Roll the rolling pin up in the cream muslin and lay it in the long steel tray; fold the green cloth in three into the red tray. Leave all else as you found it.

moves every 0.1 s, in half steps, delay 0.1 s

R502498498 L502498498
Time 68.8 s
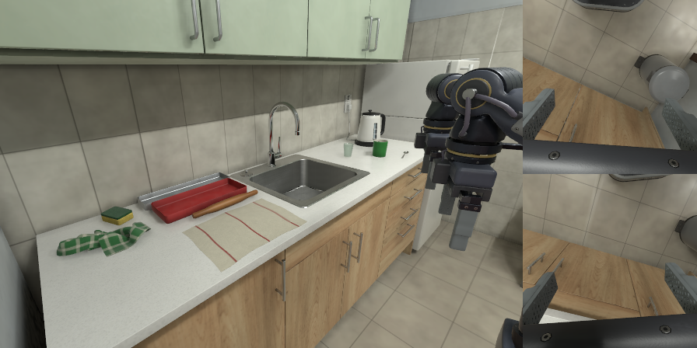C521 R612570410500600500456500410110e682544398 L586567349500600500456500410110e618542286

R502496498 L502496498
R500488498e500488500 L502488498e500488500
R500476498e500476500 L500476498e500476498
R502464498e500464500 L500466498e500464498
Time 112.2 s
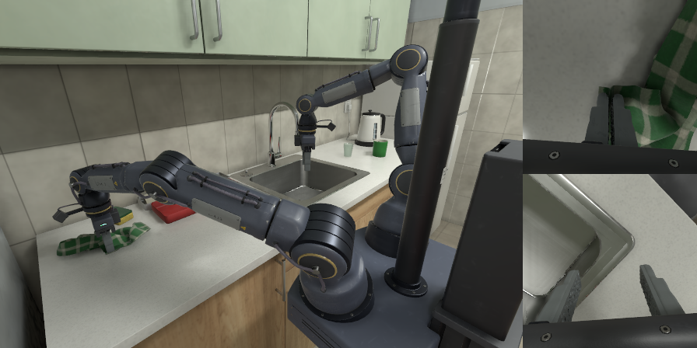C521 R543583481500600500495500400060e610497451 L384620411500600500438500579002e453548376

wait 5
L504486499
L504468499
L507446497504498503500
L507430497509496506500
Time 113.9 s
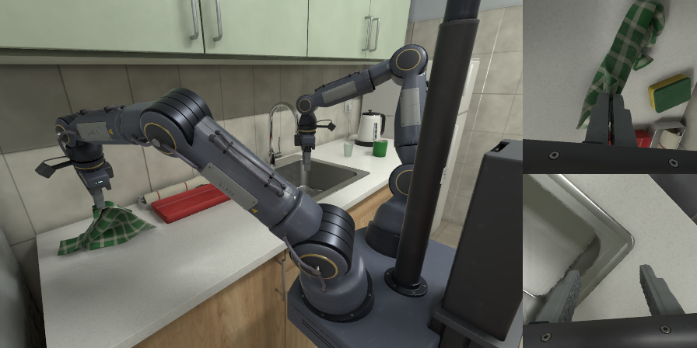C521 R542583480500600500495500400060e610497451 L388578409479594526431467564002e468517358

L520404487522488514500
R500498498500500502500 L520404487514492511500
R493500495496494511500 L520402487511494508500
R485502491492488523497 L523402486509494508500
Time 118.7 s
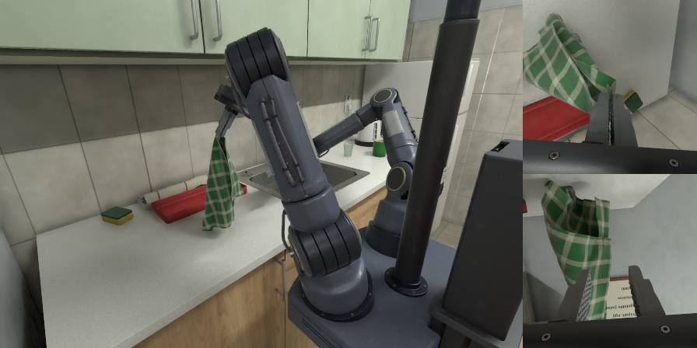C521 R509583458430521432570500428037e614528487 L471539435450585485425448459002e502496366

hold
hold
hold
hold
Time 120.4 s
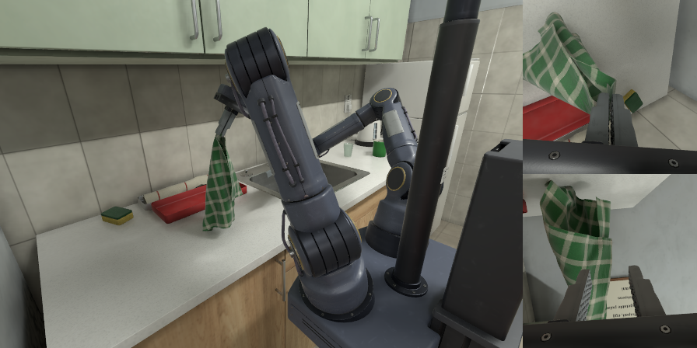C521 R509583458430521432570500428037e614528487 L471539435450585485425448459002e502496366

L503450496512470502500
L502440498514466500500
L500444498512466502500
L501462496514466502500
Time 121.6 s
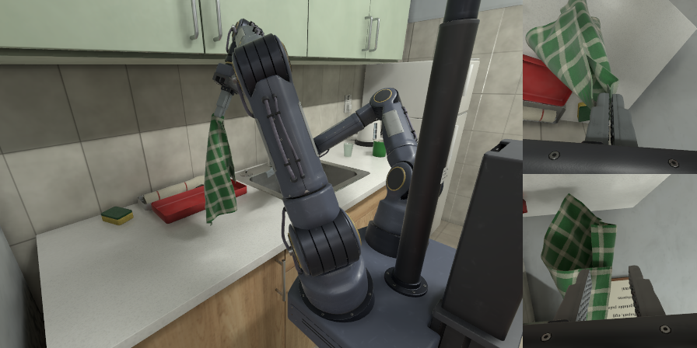C521 R509583458430521432570500428037e614527487 L471526435461589477473465410002e504497374

L501498496514464500500
L502498498514466500500
L502498498514466500500e509498506
L503498496514466502500
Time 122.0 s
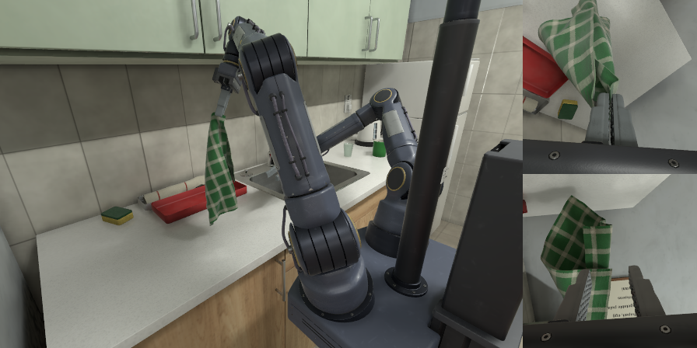C521 R509583458430521432570500428037e614528487 L472526435466591477497475403002e506497375

L503498496514466502500
L503498496514466500500
L500498498514466500500
L500498498514466502500
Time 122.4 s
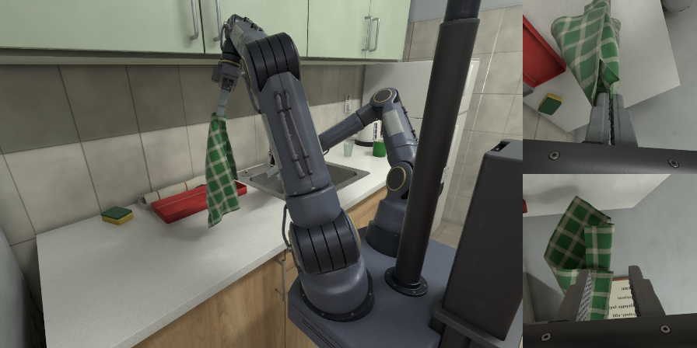C521 R509583458430521432570500428037e614527487 L472526435471593479521485404002e508496375

L503498496514466502500
L505498497516464501500
L503498496516464501500
L501498496514466502500
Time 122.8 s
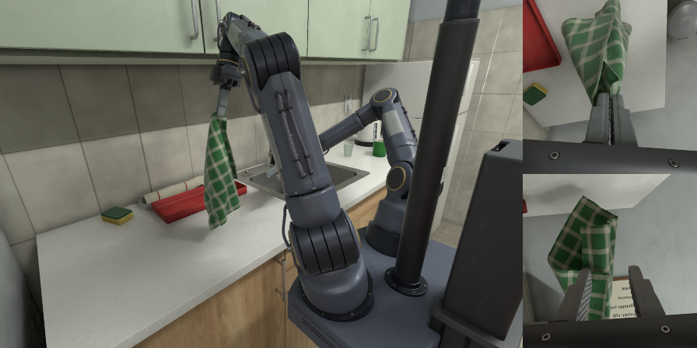C521 R509583458430521432570500428037e614527487 L472526435475595482545495411002e508496375

L502498498514466502500
L502498498514466500500
L503496496514466500500
L503496496514466502500
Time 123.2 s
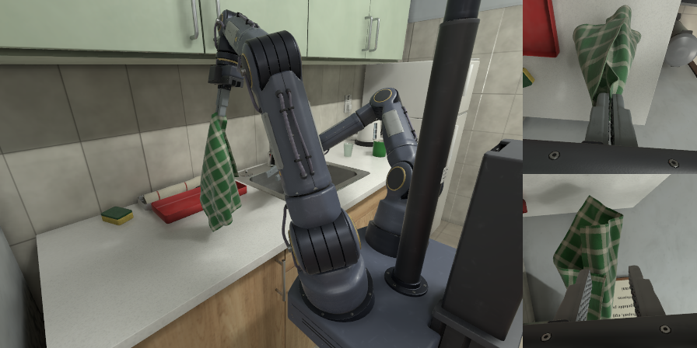C521 R509583458430521432570500428037e614527487 L472525435478597485566504425002e508495373

L503498496514466502500
L503498496514466500500
L501502496514464500500
L502522498514464502500
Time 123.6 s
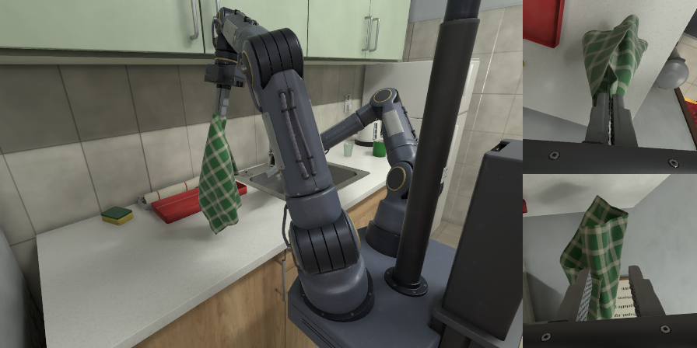C521 R509583458430521432570500428037e614527487 L473525435481598490583511445002e508495371

L502544498514468502500
L503556496510480502500
L503552496
L502532498
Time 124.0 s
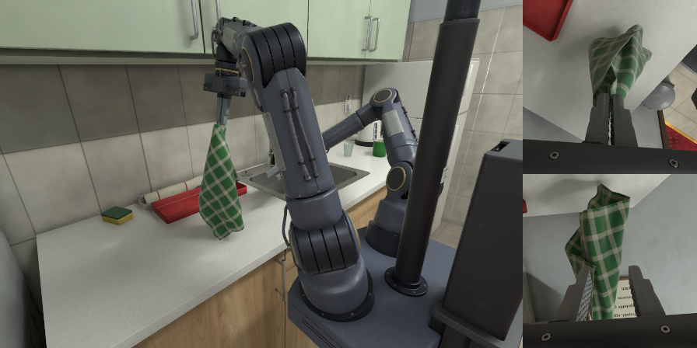C521 R509583458430521432570500428037e614527487 L473533435481598494592516465002e508494366

L502512498
hold
L501498496
hold
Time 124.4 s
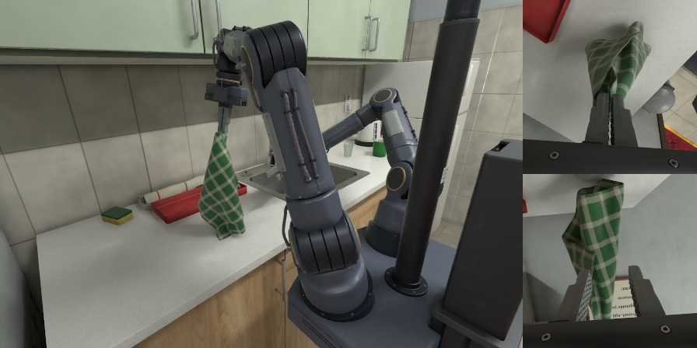C521 R509583458430521432570500428037e614527487 L473538435481598495592516465002e508493365

hold
L499498496
L497498495
hold
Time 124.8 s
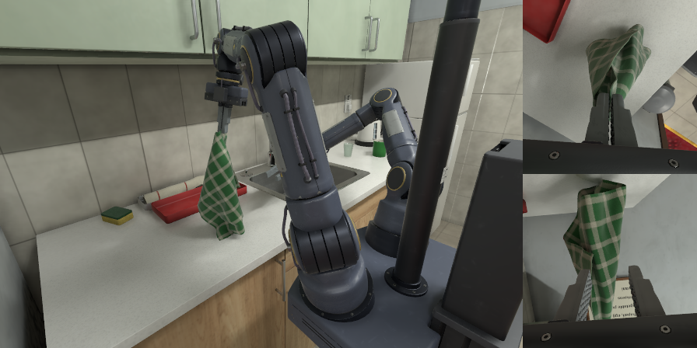C521 R509583458430521432570500428037e614527487 L473538435481598495592516465002e508493364

hold
hold
hold
hold
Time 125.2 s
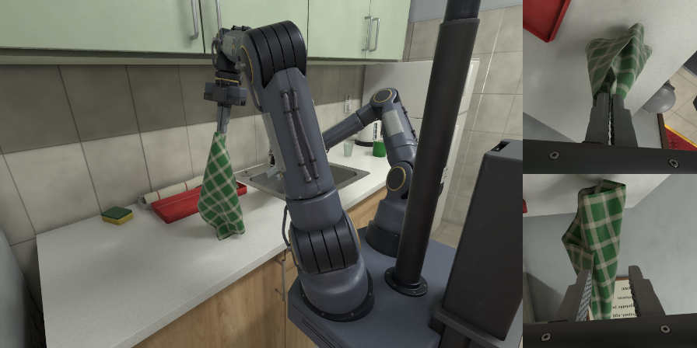C521 R509583458430521432570500428037e614527487 L473537435481598495592516465002e508493364

hold
hold
hold
hold
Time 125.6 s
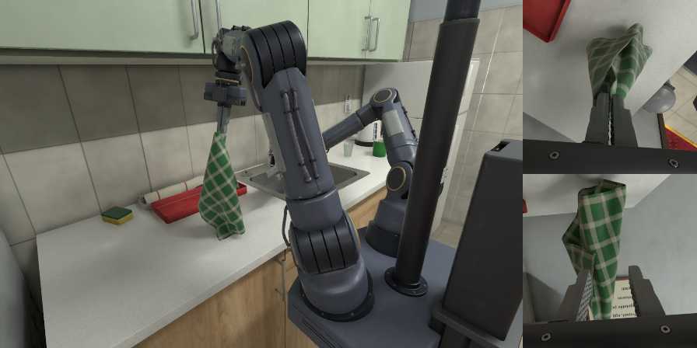C521 R509583458430521432570500428037e614527487 L473537435481598495592516465002e508493364

hold
hold
hold
hold
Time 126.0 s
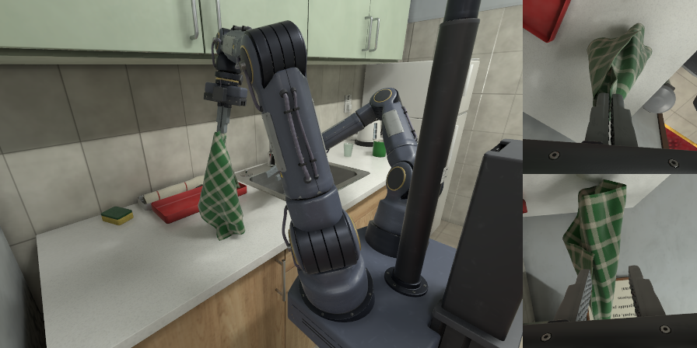C521 R509583458430521432570500428037e614527487 L473537435481598495592516465002e508493364

hold
hold
hold
hold
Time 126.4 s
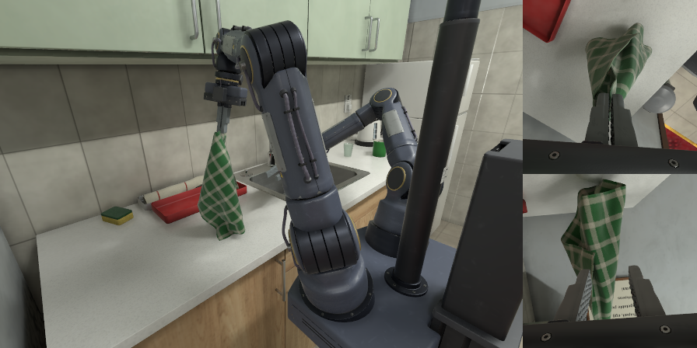C521 R509583458430521432570500428037e614527487 L473537435481598495592516465002e508493364

hold
hold
hold
hold
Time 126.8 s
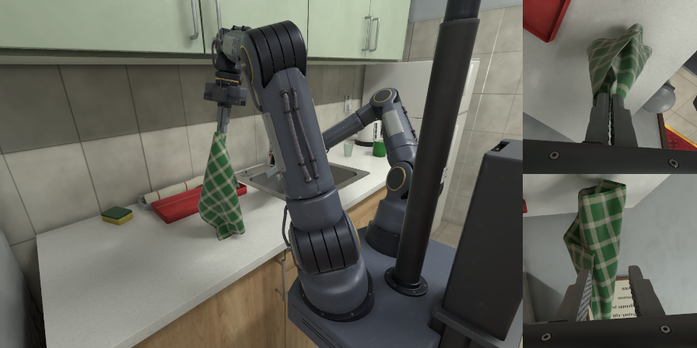C521 R509583458430521432570500428037e614527487 L473537435481598495592516465002e508493364

hold
hold
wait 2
R480496486502512498495
R461492477503524496491
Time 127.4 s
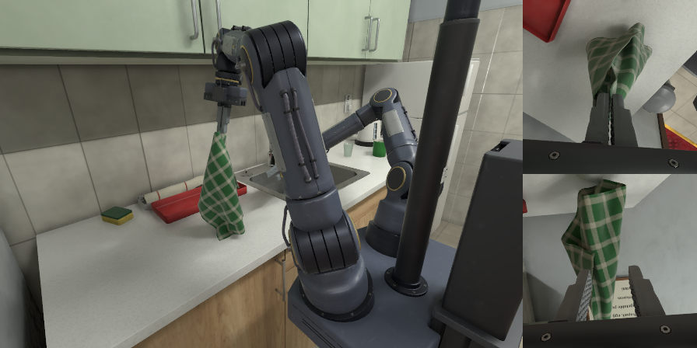C521 R508583458429521432569500428037e614527487 L473537435481598495592516465002e508493364

R453490469503530494500
R450488471503532494488
R448488471505532495500
R445488468505532495500
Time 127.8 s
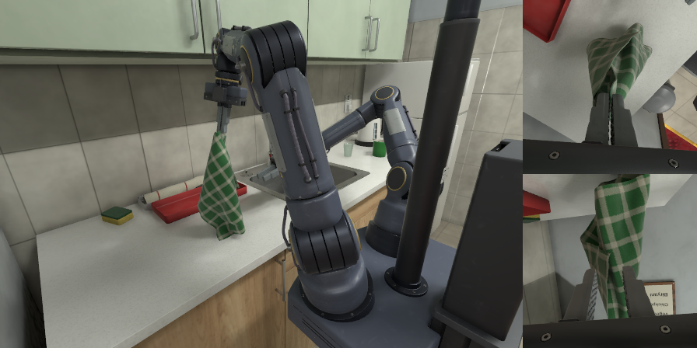C521 R498581453417525450552499415025e613525486 L473537435481598495592516465002e508493364

R449492469503528494500
R455496470503524492500
R457498476503520494500e467638561
R454502482502514498500e450620542
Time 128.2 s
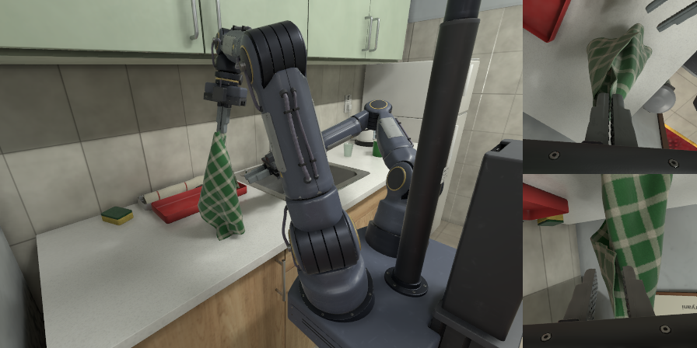C521 R487580446411531466535500406025e610537493 L473537435481598495592516465002e508493364

R452508486500510500500
R458512485
R468512486
R475508490
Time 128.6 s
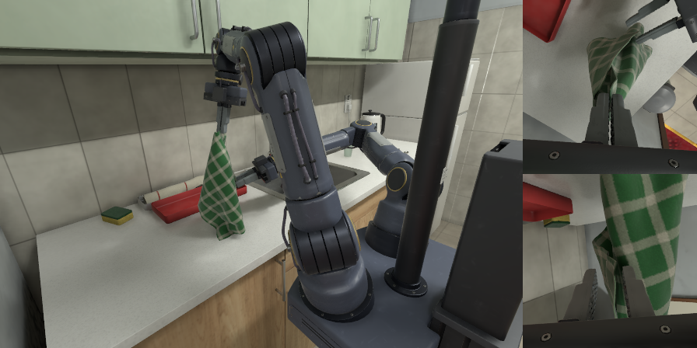C521 R478581443409531472530500405025e599556499 L473537435481598495592516465002e508494364

R483506493
hold
hold
hold
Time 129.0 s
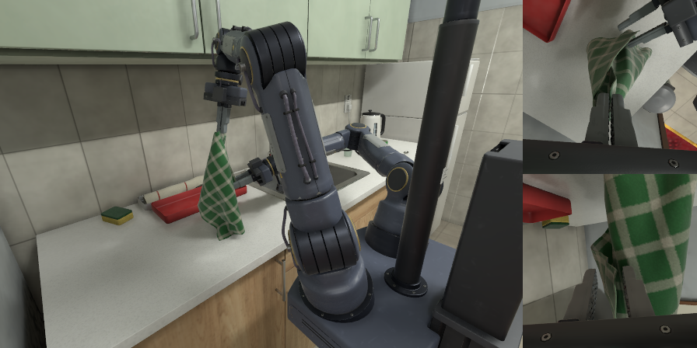C521 R474583442409531472530500404025e595559499 L473537435481598495592516465002e508494364

R502498498502500500475
hold
hold
hold
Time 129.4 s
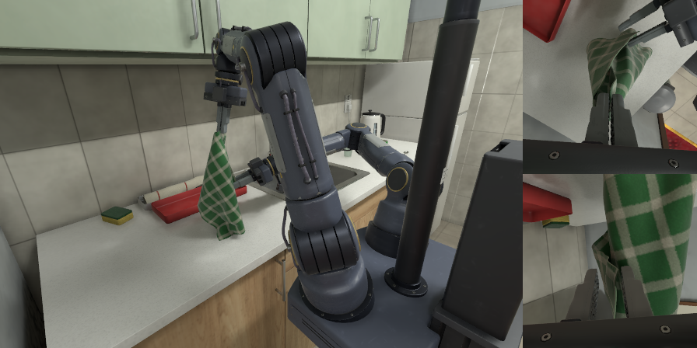C521 R474583442409531472530500404023e595558499 L473537435481598495592516465002e508494364

hold
hold
hold
hold
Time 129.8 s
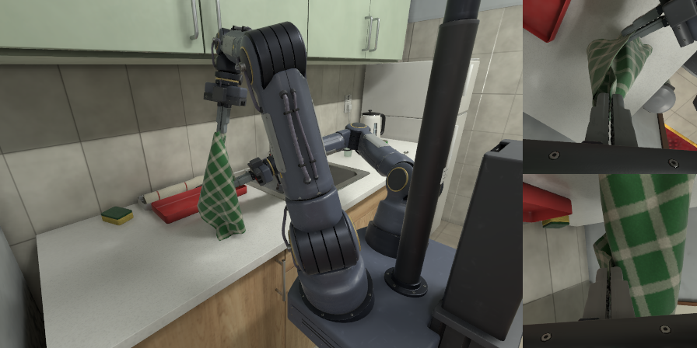C521 R474583442409531472530500405002e595558499 L473537435481598495592516465002e508494364

hold
hold
hold
hold
R502496500497498508500 L500498498498514502500
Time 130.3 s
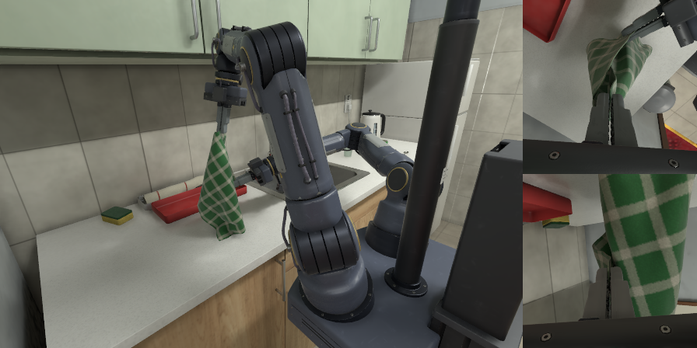C521 R474583442409531472530500405002e595558499 L473537435481598495592516465002e508494364

R503496505494494513500 L498498498495530503500
R507496507493492517500 L496498497495538503500
R508494510493492517500 L494496497493538503500
R508492512495492517500 L490496496493538505500
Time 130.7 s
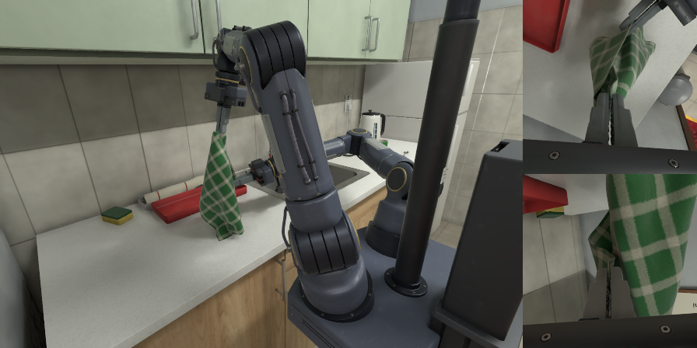C521 R475582444408521467534499406002e597564500 L472537434478598496583516446002e508494363

R507492516497492516500 L490496498493538505500
R509490516504492515500 L490496498493538505500
R510488514508492510500 L490498498493538505500
R510490512514494502500 L490498496493538503500
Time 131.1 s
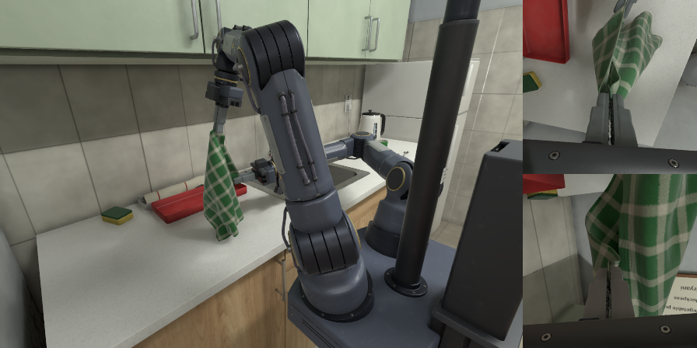C521 R477580447408511462539503408002e601568501 L469537435474597497564515425002e507494362

R510488514517496497500 L490496496493538503500
R510486514517498493500 L490496498493540505500
R508486514518500491500 L490496498493538507500
R508486514516500491500 L490498496493538505500
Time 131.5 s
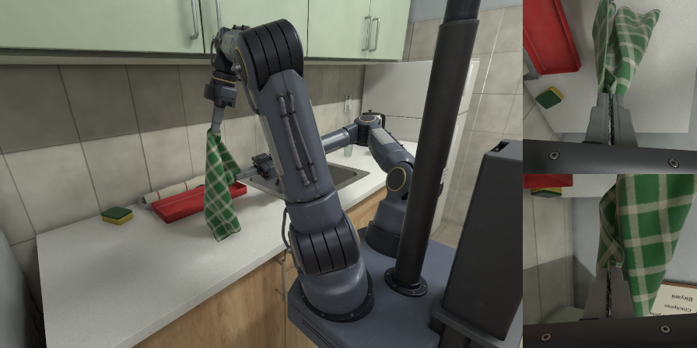C521 R479578450410518461541513410002e604551498 L467536435471596500540512409002e507494361

R508486514516500489500 L490498498493538505500
R508484514516502489500 L490498498491538505500
R508484512516502489500 L490496498491538507500
R508484512516502489500 L490498498493538507500
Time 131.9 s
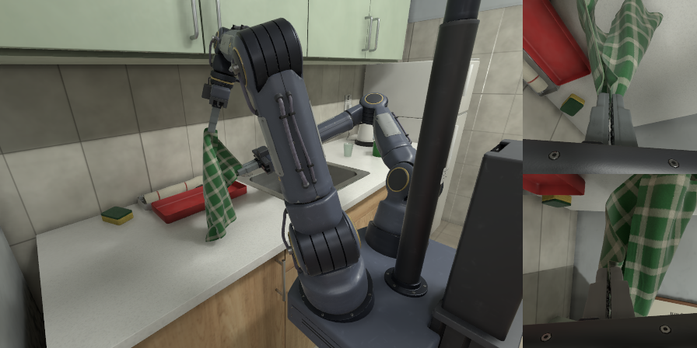C521 R480575454411530465542519411002e604531489 L465536434468595503513507401002e506494359

R508482512516502489500 L490498498493538507500
R506482511516502489500 L490498496491538505500
R508482512516502489500 L490498498491538507500
R506482511514502488500 L490498498491536507500
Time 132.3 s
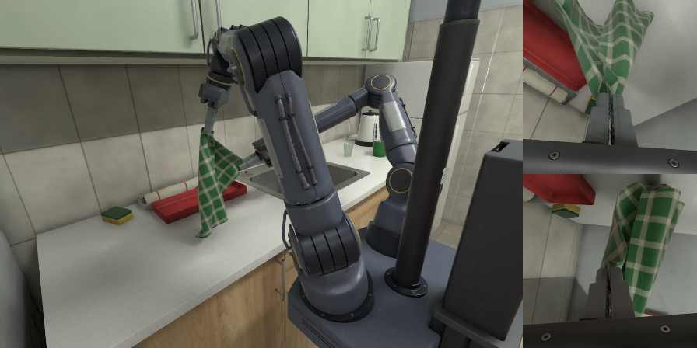C521 R481572456414541470542526413002e603515477 L462536434465594507485501401002e505494357

R506480511514502488500 L492498499491536507500
R506480511516504489500 L492498499491538507500
R506480511516504489500 L492498499493538507500
R507480509514504488500 L490498498493536507500
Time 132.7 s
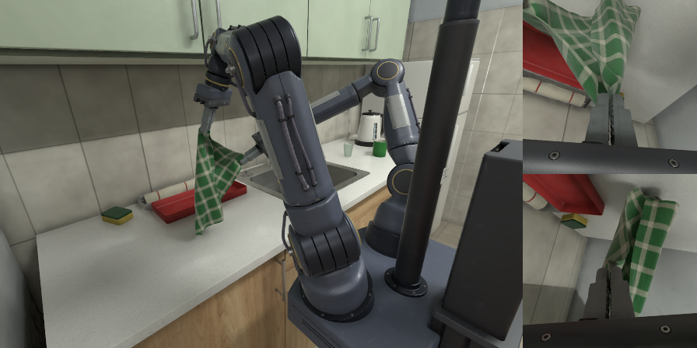C521 R482568459417551477543531415002e601505464 L460536435463592510459494409002e505494355

R508480512515502486500 L490498498490536508500
R508482514517502487500 L492498501490536508500
R508482514516504489500 L492498499490538508500
R510480512514504488500 L490498498490538508500
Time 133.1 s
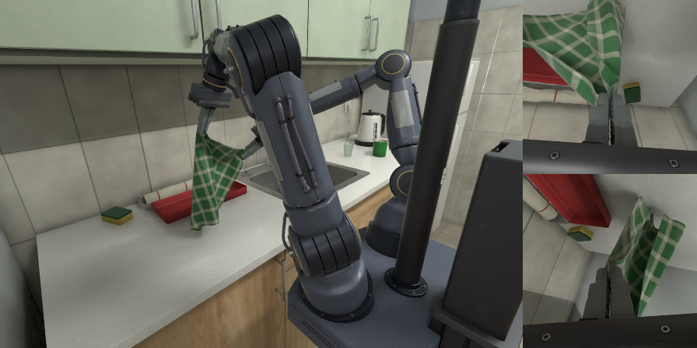C521 R484564462422561484545536418002e600500455 L458536435461591514437485424002e505494353

R510478512514504488500 L490498498490536508500
R508480514514504488500 L492498499490536508500
R508480514514504488500 L492498499490536508500
R508478512514504488500 L492498499490538508500
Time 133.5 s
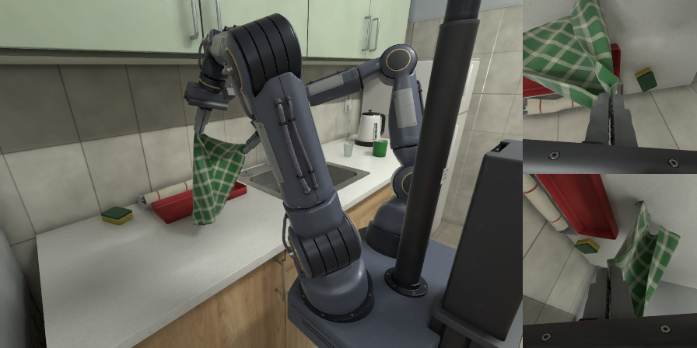C521 R485561465427567492545540420002e600497448 L456536435460590518422477442002e504494351

R508476512516502489500 L490498498490538508500
R507476509517502487500 L490498498490536508500
R507474509515504486500 L492498501490536510500
R507474509514504488500e488494476 L492500501490536510500
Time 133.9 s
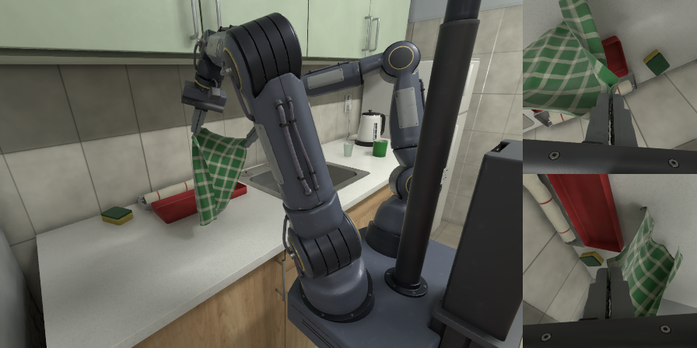C521 R486555468434575502548544424002e599495444 L453536435460589523410468470002e504494349

R506474511514504488500 L492500499490536510500
R505474509514504488500 L492500499490536510500
R507474509514504488500 L492498499492536511500
R505472507514504488500 L492498499492536511500
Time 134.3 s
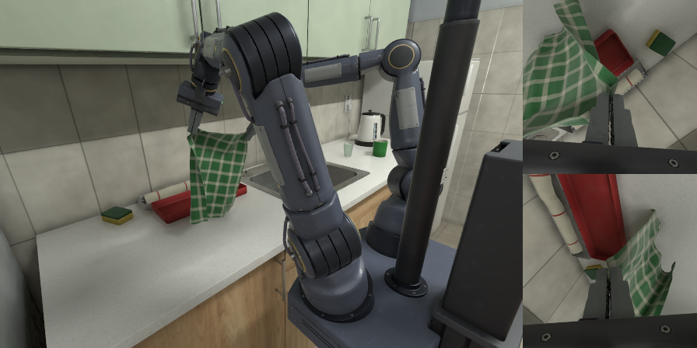C521 R487550470441580512550547427002e596494439 L451536435460588527409459497002e504494347

R505472507514504488500 L494498501490536510500
R503472507515504486500 L492500501490538510500
R505472509515504486500 L492500501490536510500
R503470507514504488500 L492500499492536513500
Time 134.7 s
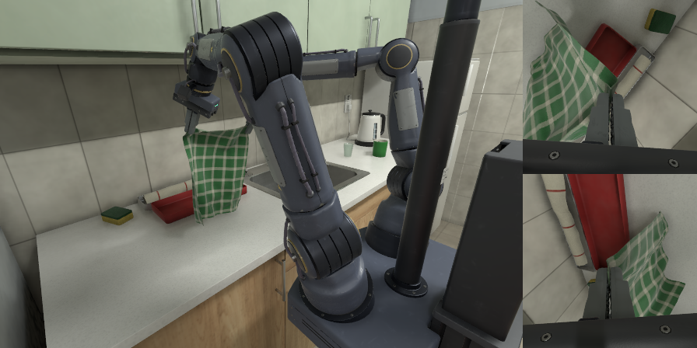C521 R488544472450584522552550431002e593494436 L449536435462587532415453524002e504495346

R503472505514504488500 L494500501492536513500
R504476503514504488500 L496500501492536513500
R502480502514504488500 L496500499490536512500
R502482502514504488500 L498498500490536512500
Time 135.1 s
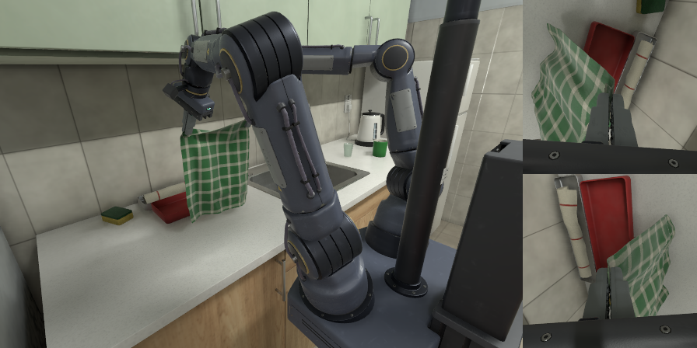C521 R488539473458585532555552434002e589494434 L447537436463585536429449548002e503495345

R502484502514504488500 L498498500492532511500
R502490500509502493500 L500498500497520508500
R502496498 L502498498499508504500
hold
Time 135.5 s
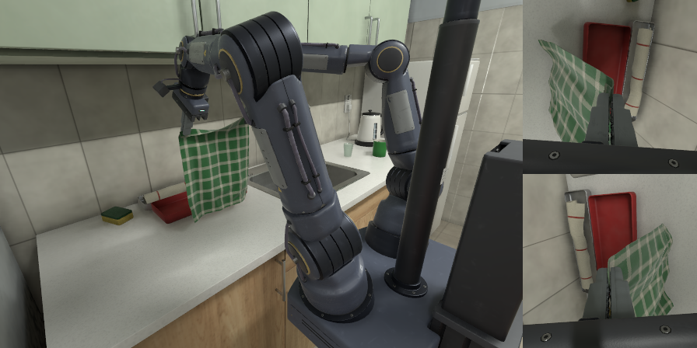C521 R488537473465585539557553437002e585495431 L446537436465585540443447562002e503495344

hold
hold
hold
L506500501
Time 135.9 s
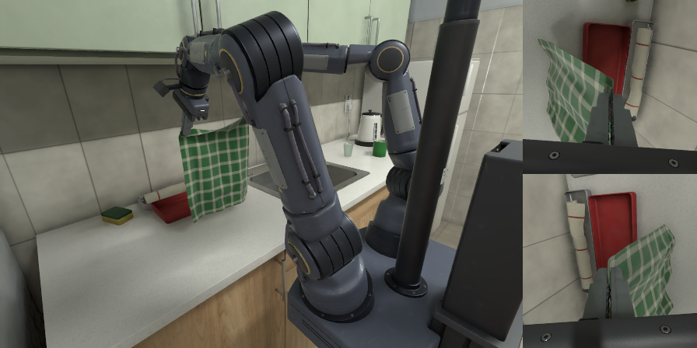C521 R488537473464585539557553437002e585495431 L446537436464585540443447563002e504495343

hold
L506498501
hold
hold
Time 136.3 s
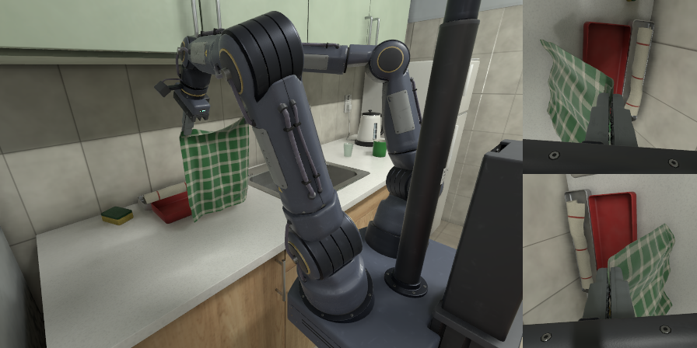C521 R488537473464585539557553437002e585495431 L447537436464585539443447562002e504495343

hold
hold
hold
hold
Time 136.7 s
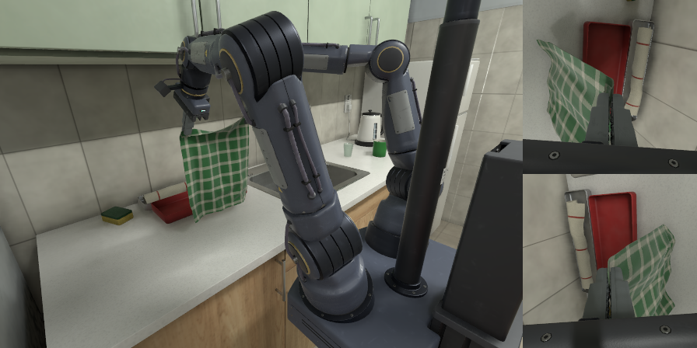C521 R488537473464585539557553437002e585495431 L447537436464585539443447563002e504495344

hold
hold
hold
hold
